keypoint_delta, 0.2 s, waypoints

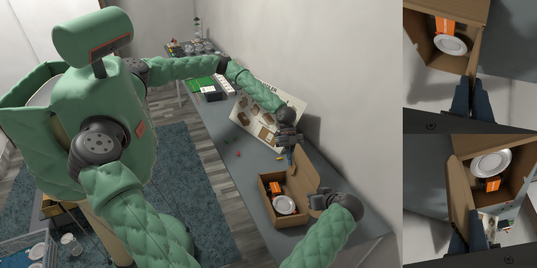R 380 832 575, -12 69 71, -99 -4 -14, 2. L 354 833 751, 6 69 -72, 99 4 12, 6. Base. Camera 989, -4 65 76, 100 5 0

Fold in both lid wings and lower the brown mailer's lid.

R500501500539501505460498494 L499500501498501499510502500 B500500500
